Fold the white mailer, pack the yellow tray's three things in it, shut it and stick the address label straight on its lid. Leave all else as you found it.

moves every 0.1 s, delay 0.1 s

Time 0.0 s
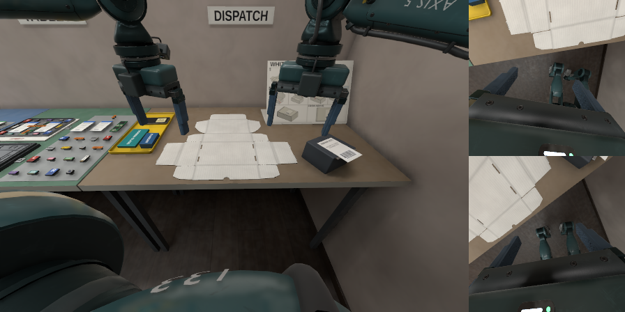C540 R537546329500600500593500464110e586504274 L459546331500600501593500464110e398494287 E521540

hold
R500497500 L500497500
R500491500e500491500 L500491500e500491500
R500482500e500482500 L500483500e500482500
R500477500e500478500 L500477500e500478500
R500474500e499477500 L500474500e501477499
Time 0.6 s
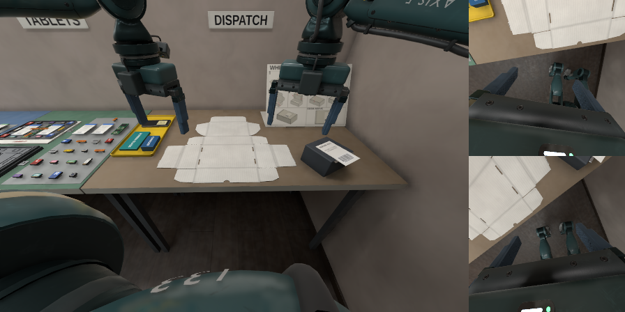C540 R537545329500600500593500464110e586504274 L459546331500600501593500464110e398493287 E521540

R500476500e499478500 L500476500e501478499
R500480500e500480500 L500480500e500480500
R500484500e501481500 L500484500e499481501
R500490500e502485501 L500490500e499485501
hold
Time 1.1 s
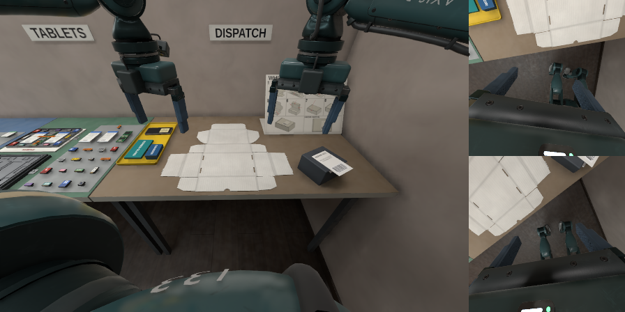C540 R537546329500600500593500464110e586504274 L459546331500600501593500464110e398494287 E521540

hold
hold
hold
hold
B503501504
B511503516
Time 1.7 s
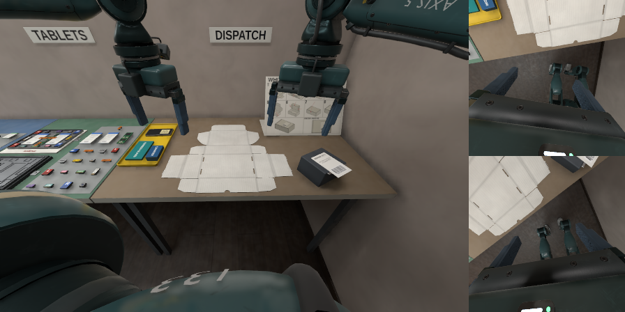C540 R537546329500600500593500464110e586504275 L459546331500600501593500464110e398494287 E521540

B521507532
B532511547
B539515558
B544517565
B545517567
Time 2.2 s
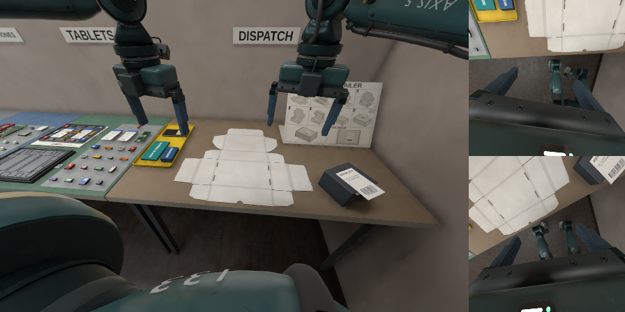C540 R537546329500600500593500464110e585504279 L459546331500600501593500464110e396494287 E521540

B543516564
B537514556
B530511545
B520507531
B509503515
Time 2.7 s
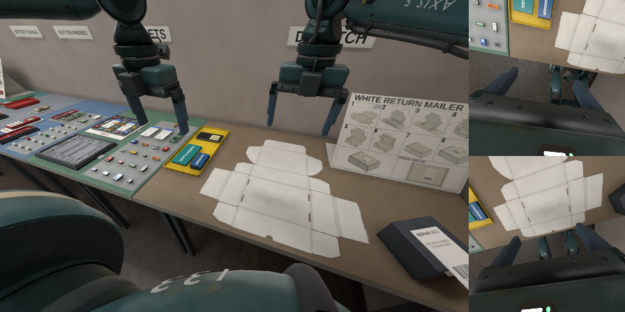C540 R537546329501600500593499464110e586504275 L459547331500600500593500464110e398494287 E521540

hold
hold
hold
hold
hold
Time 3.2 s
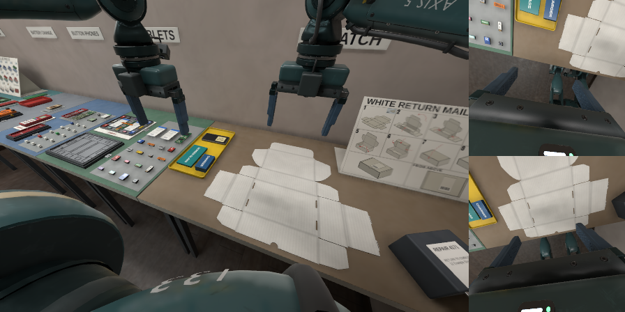C540 R537546329500600500593500464110e586504274 L459546331500600501593500464110e398494287 E521540

hold
E494500
E474498
E446495
E423493
E421493
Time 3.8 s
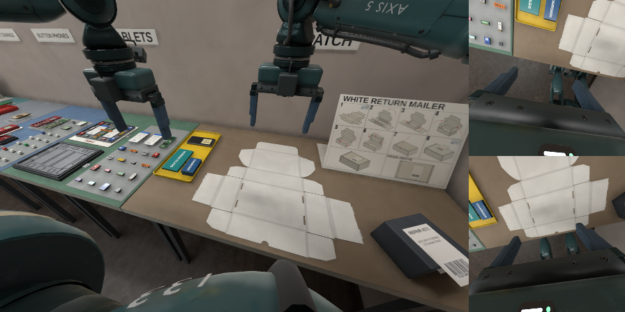C539 R517547334500600500598500482110e576505289 L441547322500600501598500482110e389494267 E511539

E441495
hold
hold
hold
hold
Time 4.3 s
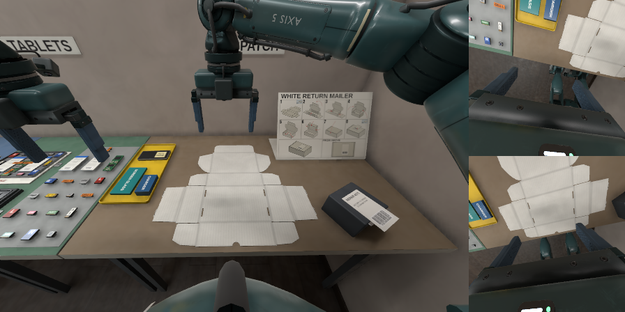C538 R495547334500600500600500502110e562505302 L423547307500600501600500503110e383494243 E499538

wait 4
R498501498499500502500
R495501496498501504500
R492502494496502506500e502500500
R489502492494503508500e503500500
R486501490493503510500e505502501
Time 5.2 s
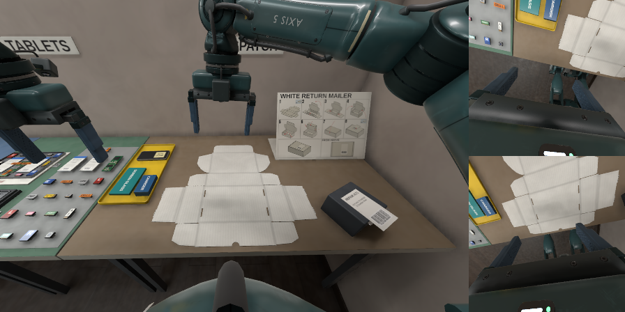C538 R492548332492600494600508499110e564505303 L423547307500600501600500503110e383494243 E499538

R483500488492504512500e506503501
R480499486490506514500e507503501
R478496484487508516500e509504501
R477492483485509518500e510504501
R475487483483510519500e511505501
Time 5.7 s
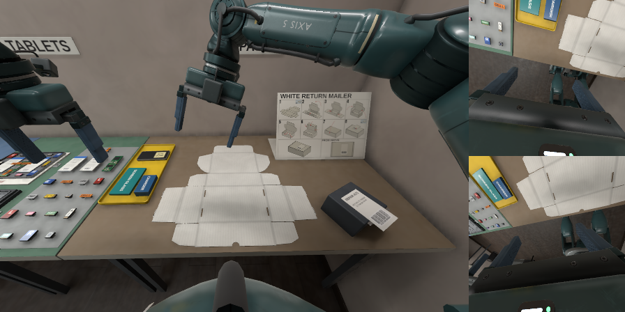C538 R481546324463590476593533482110e568507303 L423547307500600501600500503110e383494243 E499538

R474482484481512519500e511505501
R474477487479515520500e513505500
R476472491476517520500e514507500
R479467497473519520500e515507500
R481464504471520520500e515507499
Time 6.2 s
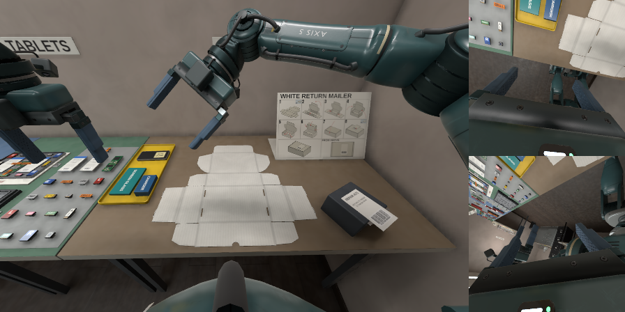C538 R467533317426555462565546440110e575510303 L423547307500600501600500503110e383494243 E499538

R485462512468522520500e515508499
R491462520466524519500e517509499
R497465529463524517500e517509499
R503470538460525516500e516509498
R510479546459526514500e517509497
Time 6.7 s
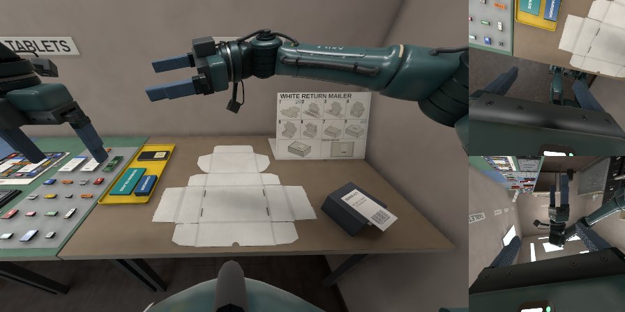C538 R463513330402505483517503401110e583514302 L423547307500600501600500503110e383494243 E499538

R517490551457526512500e517509497
R522501552455525511500e516509497
R527515552453525510500e516510496
R531528548452525508500e516511496
R534540542452524506500
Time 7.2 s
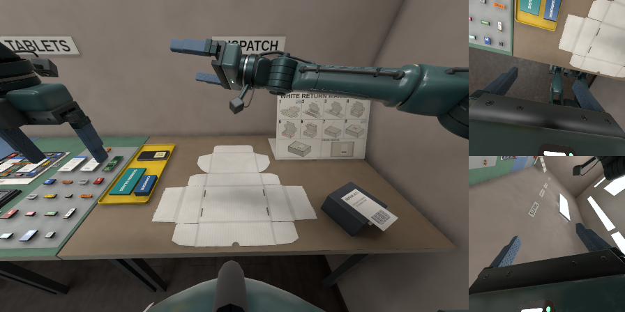C538 R476517358407495535480425437110e592519300 L423547307500600500600500503110e383494243 E499538

R536549532452522504500
R536557521452521503500e514507494
R537560510454520502500e515511494
R541564502455519500500e516511493
R547563496459519496500e517509491
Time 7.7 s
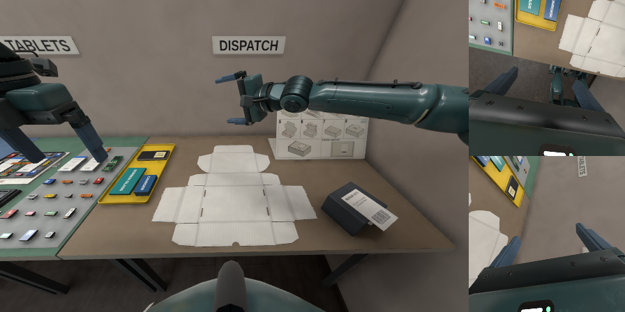C538 R497548368426537556476407529110e601524297 L423547307500600501600500503110e383494243 E499538

R551559492465518491500e517508490
R553553488470517489500e516509490
R553546484473516488500e515509490
R551541480475514488500e514508490
R547535476477512489500e513508490
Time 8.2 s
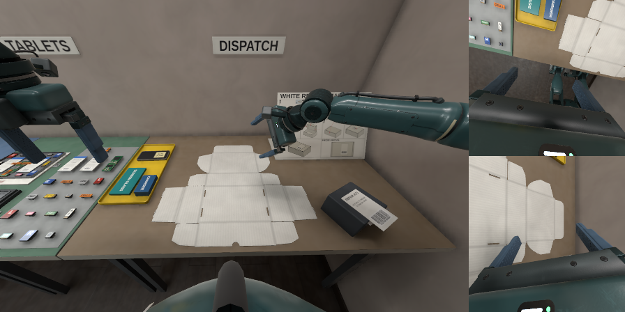C538 R525576361454578543480444580110e610529291 L423547307500600501600500503110e383494243 E499538

R543531473479511490500e512507490
R539526472480510491500e510506491
R535521472482509491500e509506492
R531516474484508492500
R526512476486506493500
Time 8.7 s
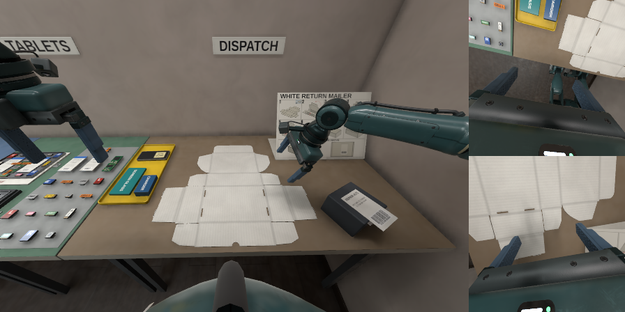C538 R546590346475595517490480597110e616533286 L423548307500600501600500503110e383494243 E499538

R522510478487505494500
R518507482489504495500
R515505485492503496500
R511504489494502497500e503505497
R506502493496502498500
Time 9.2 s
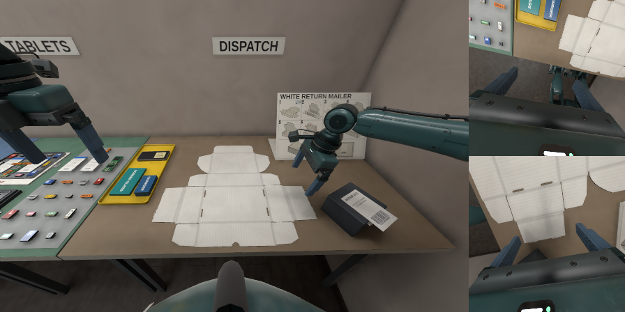C538 R555593337483599502496497600110e618534283 L423548307500600501600500503110e383494243 E499538

R503501497
hold
hold
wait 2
L497500500500499499500
L493500501501497499500
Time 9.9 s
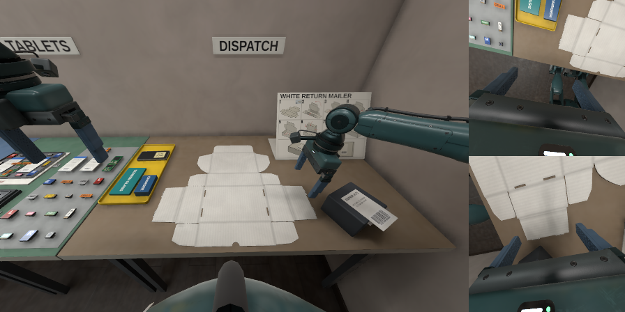C538 R557594336484599500497500600110e619534283 L423547307500600501600500503110e383495243 E499538

L488501502502495498500
L484501502503493497500e492509489
L480502502503492495500e491512487
L476504503503490494500e488517486
L473507503503489493500e487521486
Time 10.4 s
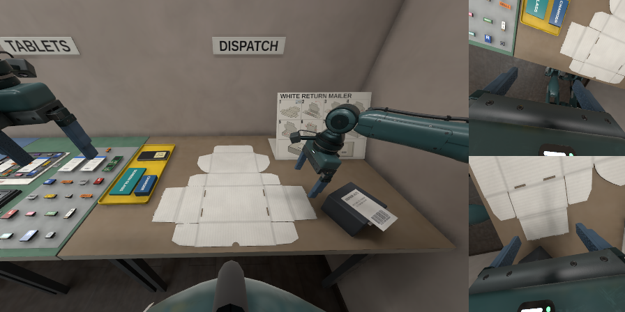C538 R556594336484599500497500600110e619534283 L416548308505600505599494513110e379499238 E499538

L472510503503489492500e486524486
L472515503503488492500e486528487
L474520503502488491500e486533489
L477524505501489490500e487537494
L482529507500490489500e488540497
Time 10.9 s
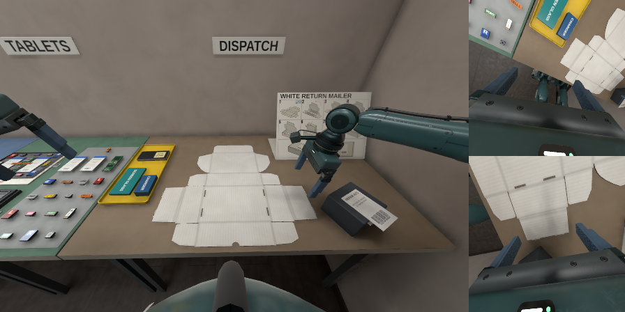C538 R556593336484599500497500600110e619534283 L399556310521597513590476535110e370518230 E499538

L488534509500492488500e490543501
L496537513499494489500e493543508
L505540516498496490500e496543516
L514541519497498491500
L523539522497500492500e503541528
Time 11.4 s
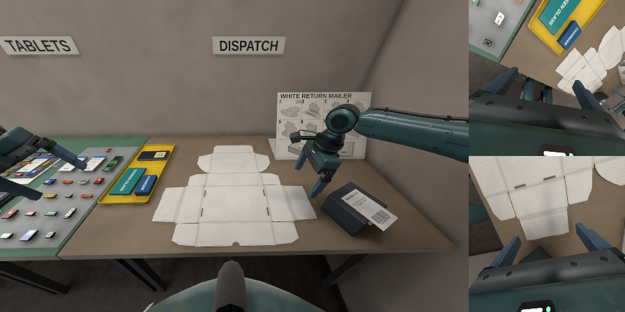C538 R556593336484599500497500600110e619534283 L397576316539591515578459546110e367547237 E499538

L531537525497502493500e506517530
L541536529497505495500e509517537
R500501500 L548531531498507497500e514522544
L550522531499508500500e518517546
L553515530500510502500e522509549
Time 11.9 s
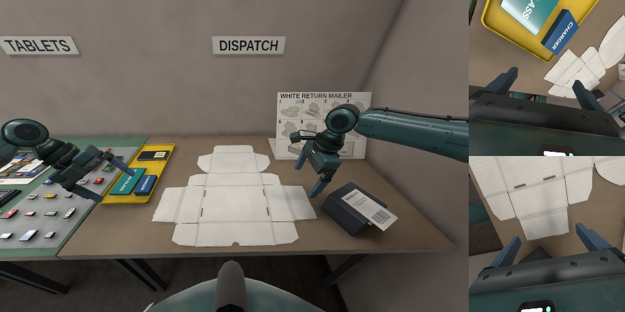C538 R556593336485599500497500600110e619534283 L417595331549587506578454542110e374558258 E499538

L553510529502511505500e525502549
L551506527503510507500e526495545
L547502524504509509500e528490543
L543498522505509511500e528485538
L538496520505509512500e529481535
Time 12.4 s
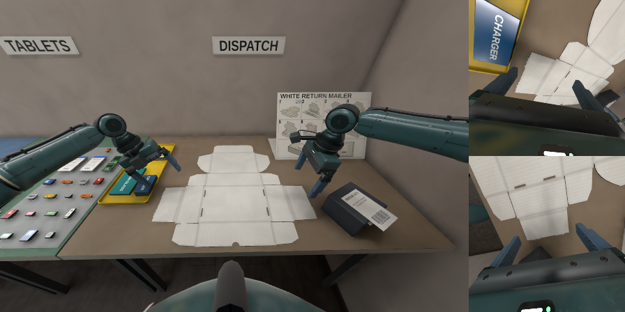C538 R556594336485599500497500600110e619534283 L445599346537593501590463524110e389555284 E499538

L531495518506508512500e527480529
L526493516507507512500e525478524
L522492514506506511500e523479519
L517492513506505510500e521480516
L513493511506504509500e517483512
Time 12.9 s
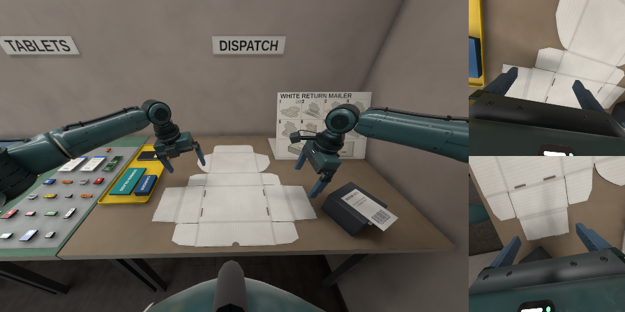C538 R556594336485599500497500600110e619535283 L460595356516598507598483508110e403543297 E499538

L510493509505503507500e515487509
L507494507504502505500e512488507
L504497504502501503500e506494503
L501498502501501502500e504497502
Le502498501
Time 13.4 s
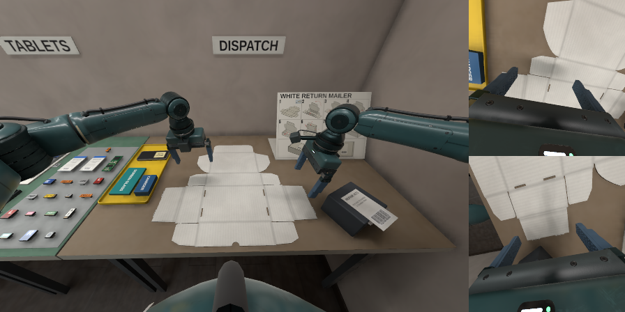C538 R556593336484599500497500600110e619535283 L464592360506599514600494503110e408538300 E499538

hold
hold
L500501500
hold
R500501501500500500460 L500502500
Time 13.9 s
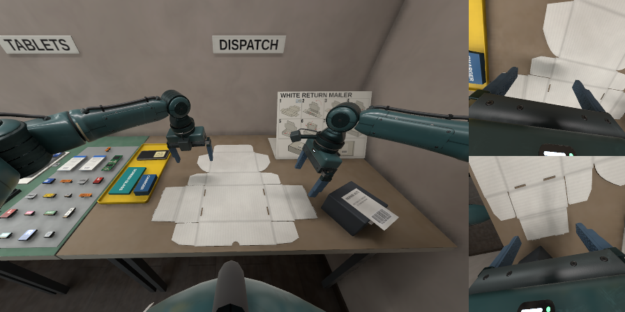C538 R556593336484599500497500600110e619534283 L464591360505599514600494503110e408537300 E499538

R500503507500500500460 L502512500
R499507514500500500460 L503524500500500499500
R499516517500500500460 L503531500
R500524515500500500460e491506511 L502530500
R501525509500500500460 L502519500
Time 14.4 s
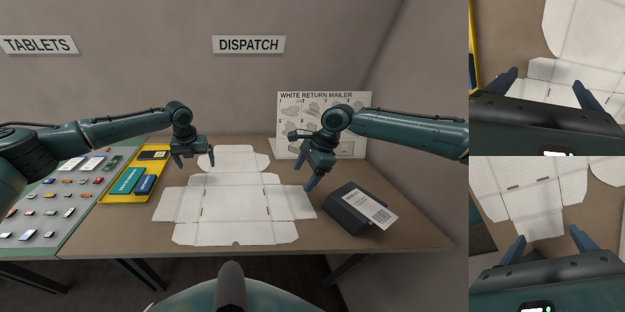C538 R556598341484599499498500600078e615536287 L465602360506599514600493502110e409543300 E499538

R500521504500500500460
R500513500500500500460 L499501499
R500504500500500500460
R500500500500500500460
R500500500500500500463
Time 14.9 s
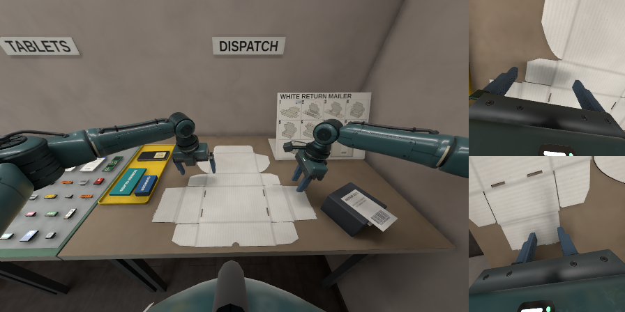C538 R556607343484599499497501600037e614540288 L465607360506599514600493502110e409544300 E499538

hold
hold
hold
hold
hold
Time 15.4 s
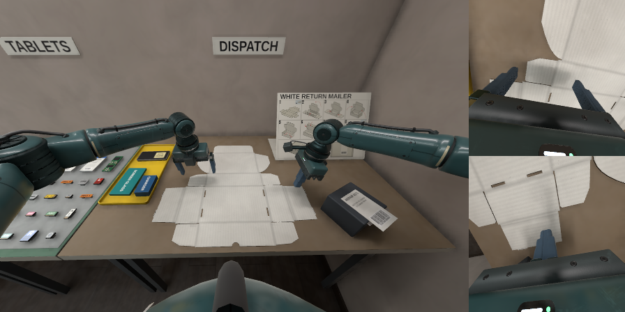C538 R556607343484599499497501600000e614540288 L465607360506599514600493502110e409544300 E499538

R501509496 L501512499
R502518494 L502524498
R502523494 L502526498
R501522495 L503519499
R500520496 L506510499
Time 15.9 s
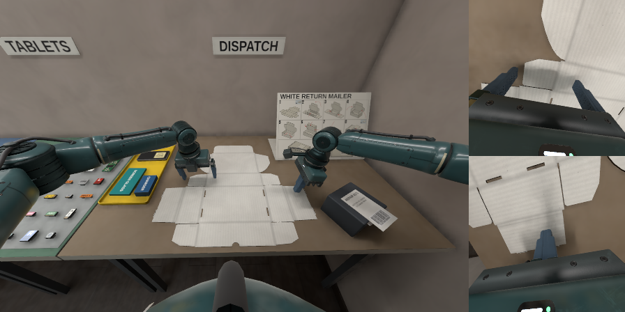C538 R557614341484599499497501600000e615543287 L466615359506599514600494502110e410549300 E499538

R500516499 L508503500
R501516499 L509503501
L509504501
L507506501
R500516499 L507508501
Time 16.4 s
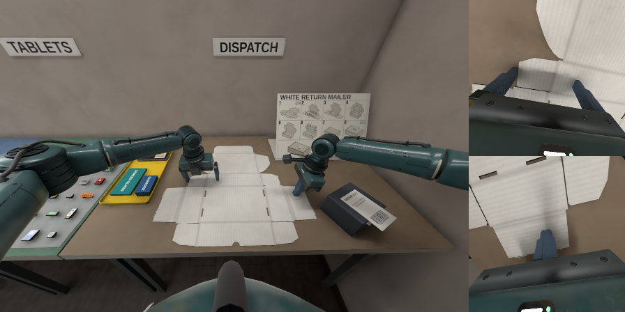C538 R557616341484599500498499600000e616544288 L468617360504599515600495503110e413550302 E499538

hold
hold
hold
R501516498 L507502501
R502516497 L507497500499501495500
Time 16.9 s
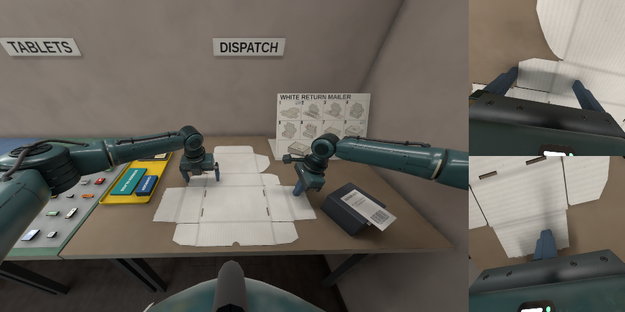C538 R557616342485599500498499600000e616544288 L468617360502599514600497503110e413550303 E499538

L508490501500501493500
L509485501500501492500
L510481501500500491500
L512479501500500489500
L514479501500501487500e491495496
